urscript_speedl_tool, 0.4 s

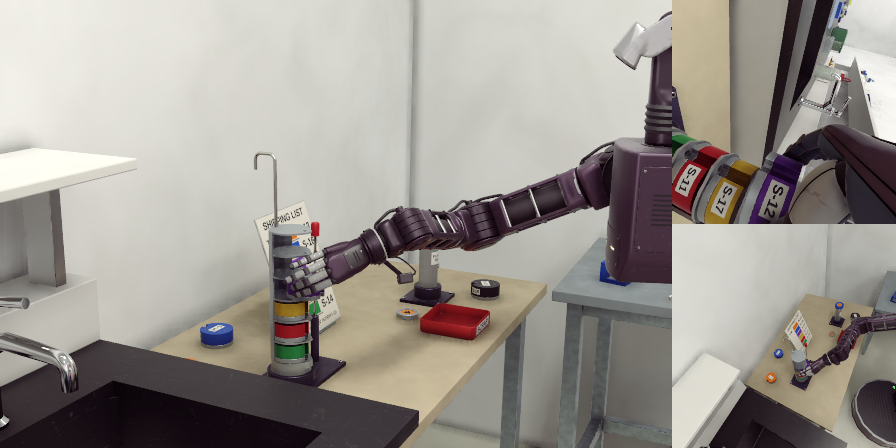R -45 484 1483, -77 48 41, -47 1 -88, 61, tips 13 5 105, 18 78 105, 4 79 105, -12 107 95, -30 100 76. Base. Camera 678, 0 24 97, 100 0 0

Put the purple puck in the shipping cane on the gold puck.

speedl(in_tool([-0.025, 0.000, 0.050, 0.00, 0.00, 0.00]), a=5)
rq_move(108)
set_thumb([0.000, 0.000, 0.000])
set_index([0.000, 0.000, 0.000])
set_middle([0.000, 0.000, 0.000])
set_ring([0.000, 0.000, 0.000])
set_little([0.000, 0.000, 0.000])
set_base([0.000, 0.000, 0.000])
